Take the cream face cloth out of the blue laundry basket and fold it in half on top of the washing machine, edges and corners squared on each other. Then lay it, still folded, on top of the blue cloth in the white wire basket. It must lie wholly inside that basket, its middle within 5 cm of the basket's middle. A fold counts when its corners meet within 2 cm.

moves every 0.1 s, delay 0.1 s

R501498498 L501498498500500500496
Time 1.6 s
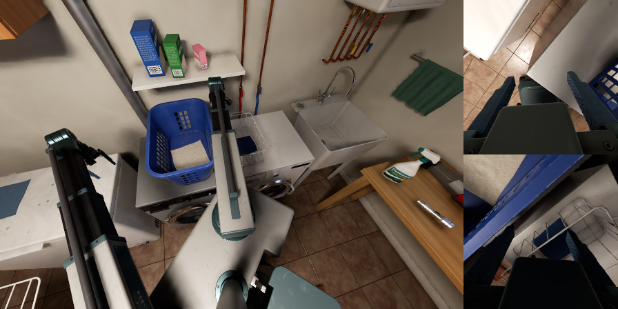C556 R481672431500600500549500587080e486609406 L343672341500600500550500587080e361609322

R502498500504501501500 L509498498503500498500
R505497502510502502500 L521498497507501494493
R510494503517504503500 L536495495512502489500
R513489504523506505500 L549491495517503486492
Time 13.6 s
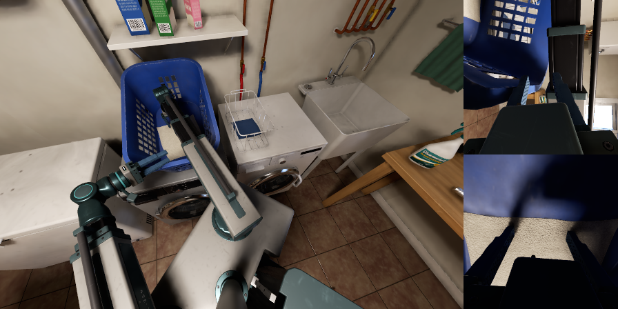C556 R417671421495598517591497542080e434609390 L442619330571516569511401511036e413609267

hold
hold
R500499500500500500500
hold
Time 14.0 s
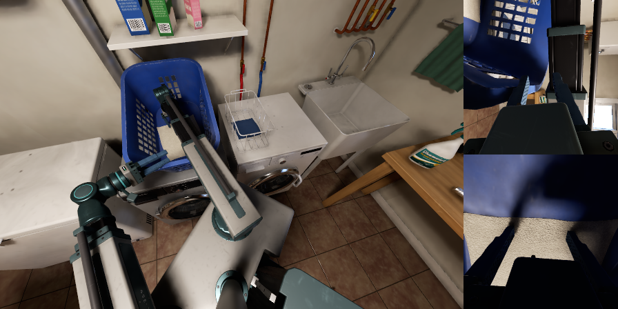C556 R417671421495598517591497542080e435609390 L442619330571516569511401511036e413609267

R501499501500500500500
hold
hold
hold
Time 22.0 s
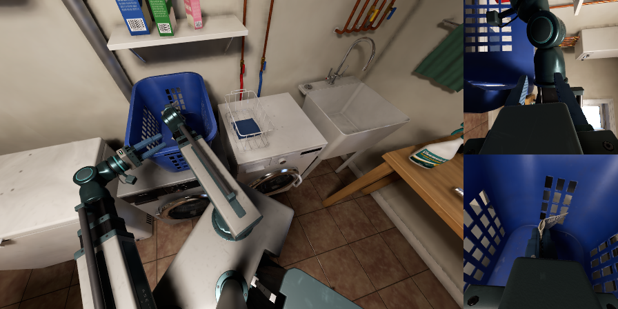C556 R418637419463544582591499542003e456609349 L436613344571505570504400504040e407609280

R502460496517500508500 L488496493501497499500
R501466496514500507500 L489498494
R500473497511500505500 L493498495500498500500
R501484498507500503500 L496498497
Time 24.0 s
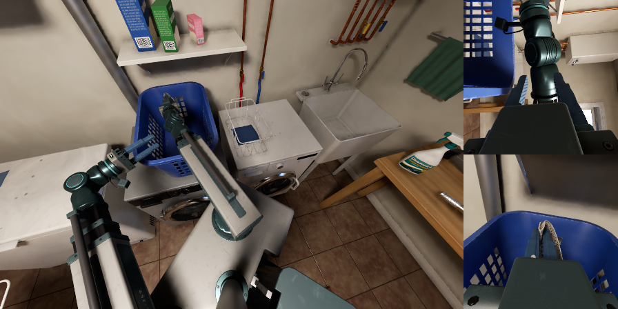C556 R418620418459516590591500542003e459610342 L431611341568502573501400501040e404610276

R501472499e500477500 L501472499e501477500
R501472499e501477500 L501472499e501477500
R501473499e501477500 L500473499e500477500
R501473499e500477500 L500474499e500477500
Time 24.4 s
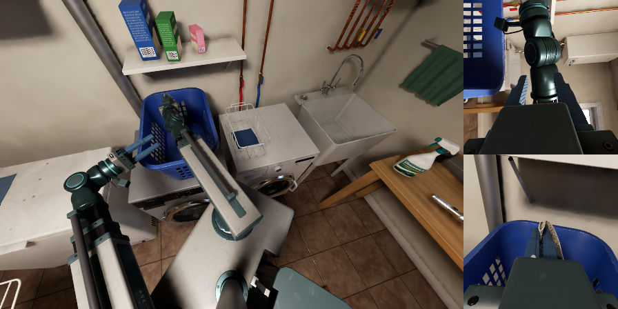C556 R418619418459516590591500542003e459610342 L431610341568501573501400501040e404610276

R501473499e500477500 L500473499e500477499
R500473499e500477500 L501473499e501477499
R500474499e500477500 L501474499e501477499
R500473498e500477500 L501473499e501477499
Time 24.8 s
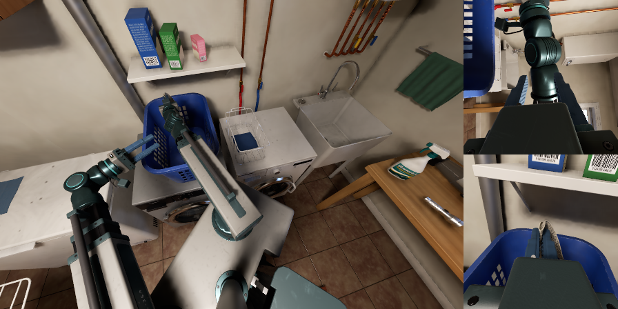C556 R418619418459516590591500542003e459610342 L431611341568502573501400501040e404610276

R501473498e500477499 L501473498e500477499
R501473499e500477500 L501473498e500477499
R501472499e500477500 L500473499e500477499
R500473499e500477500 L500474499e500477500
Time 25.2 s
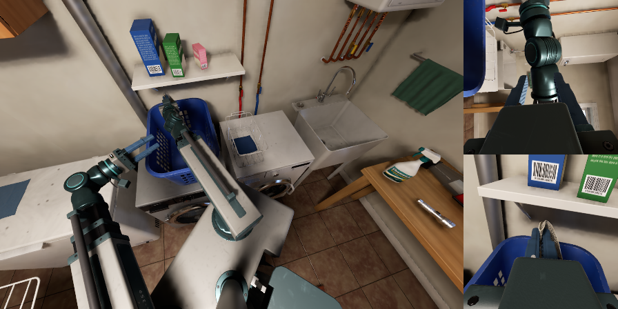C556 R419619418459516590591499542003e459610342 L431611341568502573501400501040e405610276

R500473499e500477500 L500473499e500477500
R501473499e500477500 L501473498e501477499
R501475499e501477500 L501475499e501477500
R501479499e500477500 L501479499e501477500
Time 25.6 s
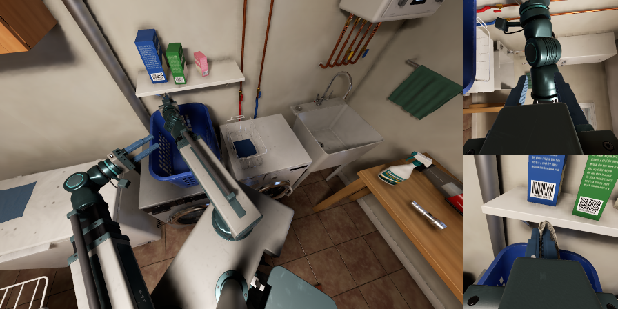C556 R419619418459516590591499542003e459610342 L431611341568502573501400502040e404610276

R501484499e500482500 L500484499e500482500
R500489498e500490500 L500489498e500490499
hold
L501498499
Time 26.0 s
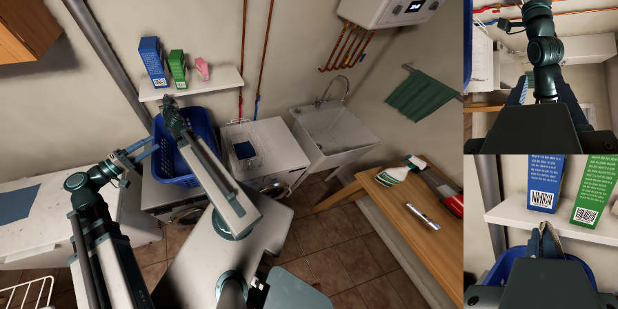C556 R418621418459518589591499542003e459609342 L431612341568504573502400503040e404609276

R501499499
hold
hold
hold
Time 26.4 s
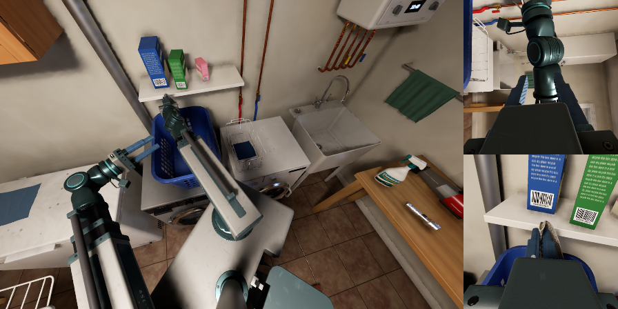C556 R419621418459518589591499542003e459609342 L431612341568503573502400503040e404609276

hold
R514503504498505499500 L498499497500499500500
R529507509497511498500 L496499496
R546509513496517496500 L494499494500498500500
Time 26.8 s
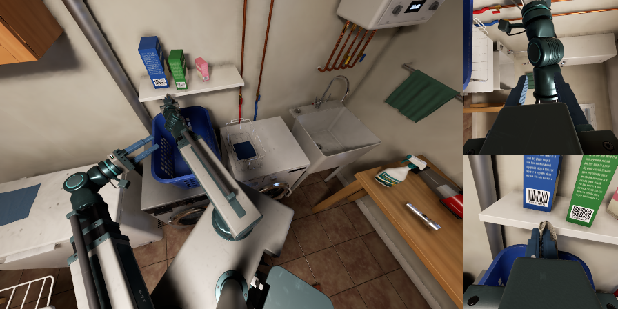C556 R422622419463520591593499538003e460609342 L430612341568503574502400503040e404609276

R557509514496522496500 L493499493500497500500
R565506512497525496500 L491498492
R567501509499525496500 L491498492501498500500
R567496507502525497500 L491499492500497500500
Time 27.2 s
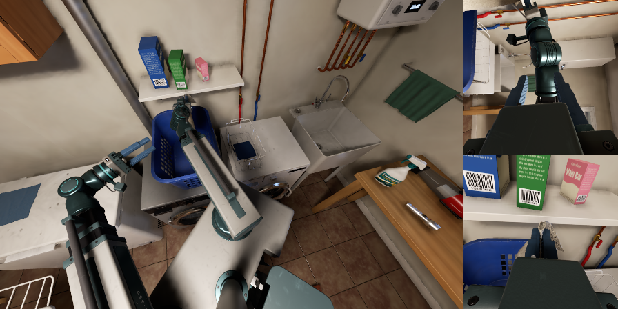C556 R446625425493525597600495508003e463609343 L427612338565503576502400503040e403609273

R568491505503525498500 L492499492500497500500
R568488503505525498500 L492499492500497500500
R569486501506525498500 L492499492
R568484501507524499500 L492499492500497500500
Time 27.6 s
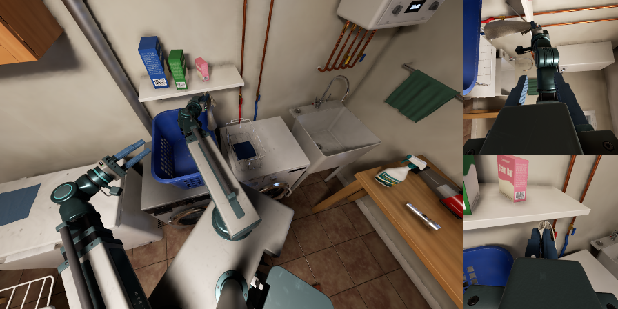C556 R473622428527521594596492474003e468609346 L423612335562503578502400503040e402609269

R568484500507522499500 L491499492500497500500
R567485501507520499500 L492499492500497500500
R567486501506519499500 L492499492500498500500
R566488501505518498500 L492499491500497500500
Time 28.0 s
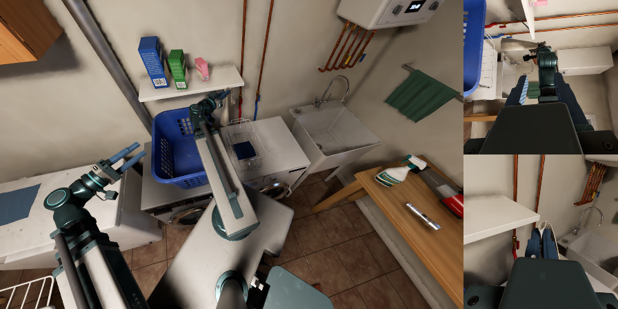C556 R501617429554512583584495446003e475609352 L419612333559503581502400503040e401609265

R566489501504516498500 L492499491500497500500
R566491500504515499500 L493499491501497500500
R566492499503514499500 L492499492501497500500
R566493497503514499500 L492499491500497500500
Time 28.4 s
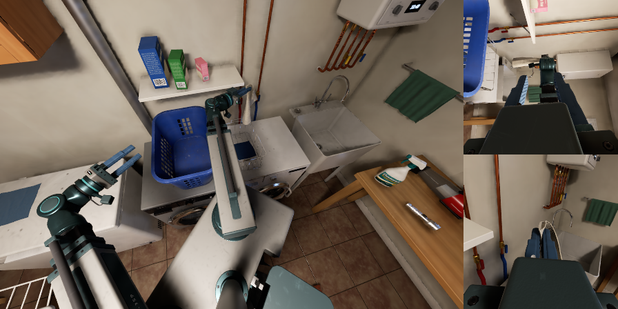C556 R529613429572506569569497428003e487609360 L416612329556503583502400503040e400609261

R565495495502513499500 L492499491500498500500
R565495493501513499500 L492498491500498500500
R565495491501512499500 L492498491500497500500
R564496489501512500500 L493499491500497500500
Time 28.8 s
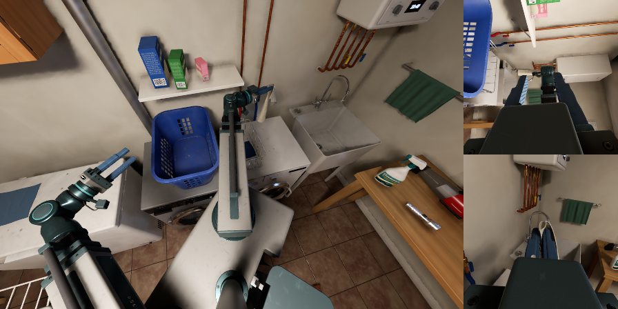C556 R556612428584503555555498416003e503609367 L412611326553503585501400503040e399609258

R563496486501511500500 L493499491500497500500
R563496484501511500500 L492499491500497500500
R562496481501511500500 L492499490500497500500
R561496478501511499500 L492499490500497500500
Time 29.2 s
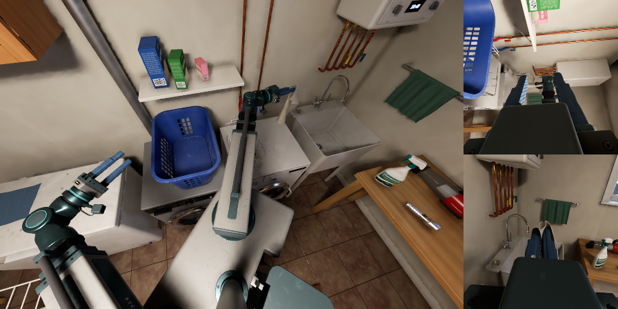C556 R583611422591502541541499409003e520609371 L409611323549503587501400503040e399609254

R558496476501511499500 L493499491500497500500
R549497479500509500500 L494499492
R536498484500507500500 L495499494500499500500
R519498490 L496499496500499500500
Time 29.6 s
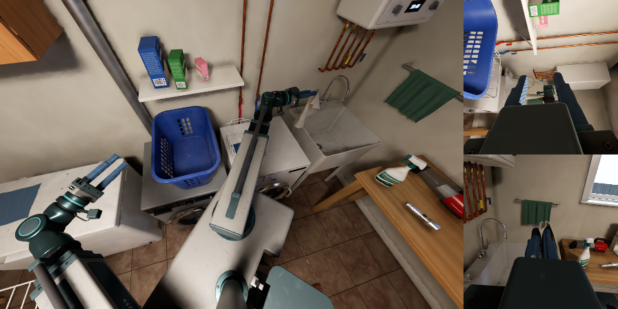C556 R605610414596501528528500404003e536609372 L406611320546503589501400503040e398609250

hold
hold
hold
hold
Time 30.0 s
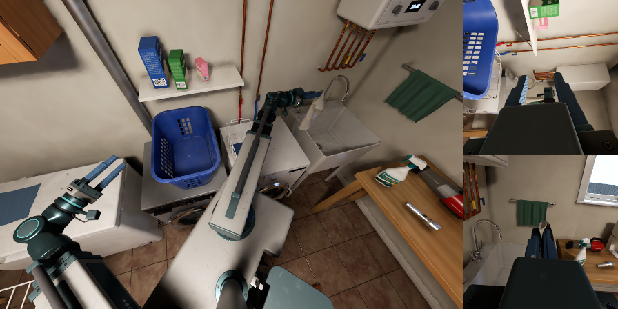C556 R608610413596501526526500404003e540609372 L405611319545503589501400503040e398609249

hold
R500499499
R500501499 L500502499
R500505499e500506500 L500506499e501506500
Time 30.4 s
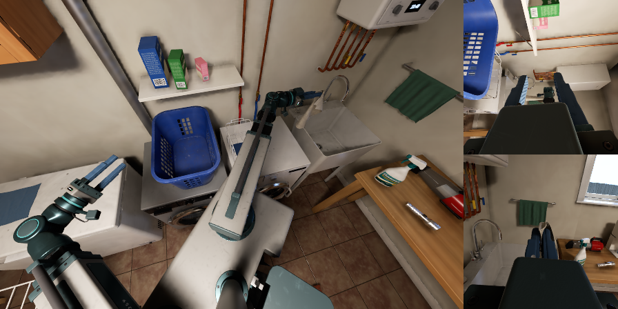C556 R608610413596501526526500404003e540609372 L405611319545503589501400503040e398609249

R500509498e500511500 L500510498e500511500
R500513498e500515500 L500514498e500515500
R500517499e500518500 L500517499e500518500
R499520499e500521501 L500521499e500521500
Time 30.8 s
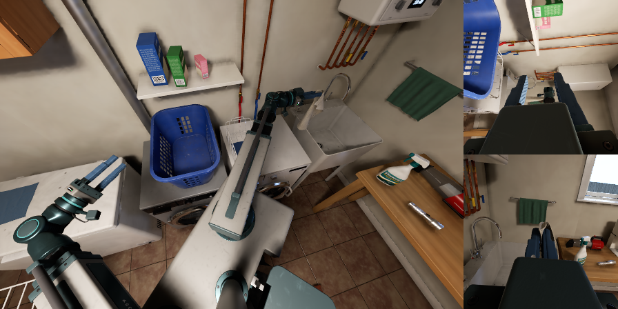C556 R608610413596501526526500404003e540608372 L406612319545503589501400503040e398608249

R499524499e500522500 L500524499e500522500
R500527498e500523500 L500528498e500523500
R500527499e500523500 L500528499e500523500
R500525499e500523500 L500526499e500523500
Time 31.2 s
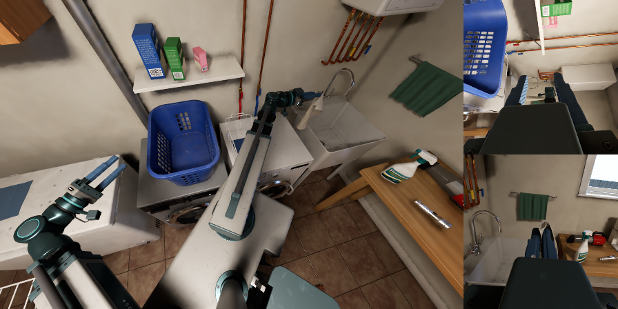C556 R608611413596502526526500404003e540608372 L406612319545505589502400504040e398608249

R500525499e500523500 L499525499e500523500
R500524498e500523500 L499524498e500523500
R500523498e500523500 L500524498e500523500
R500524499e500523500 L500525499e501523500
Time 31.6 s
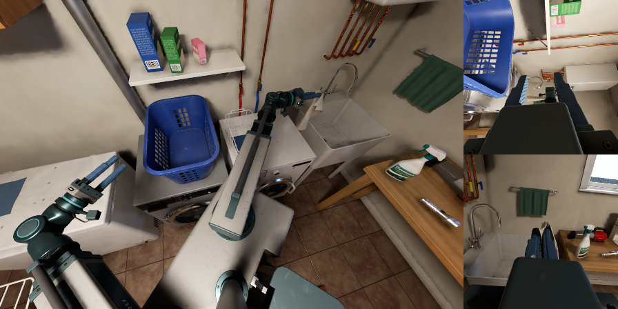C556 R608611413596502526526500404003e540608372 L405612319545505589502400505040e398608249

R500525499e500523501 L500526499e500523500
R499525499e500523500 L500525499e500523500
R499524499e500523500 L500525499e500523500
R500523499e500523500 L500523499e500523500
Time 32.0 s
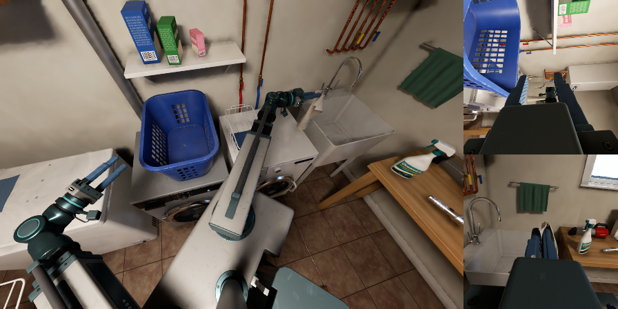C556 R608611413596503526526500404003e540608372 L406613319545505589502400505040e398608249

R500523499e500523500 L500524499e500523500
R500524499e500523500 L500524499e500523500
R500524499e500523500 L500525499e500523500
R500524498e500523500 L500525498e500523500
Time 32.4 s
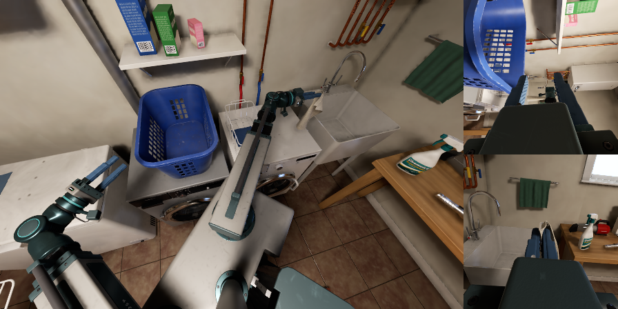C556 R608611413596503526526500404003e540608372 L406612319545505589502400505040e398608250

R500524498e500523500 L500525498e500523500
R500523499e500523500 L499524499e500523500
R500524499e500523501 L499525499e500523500
R500524499e500523500 L500525499e500523500
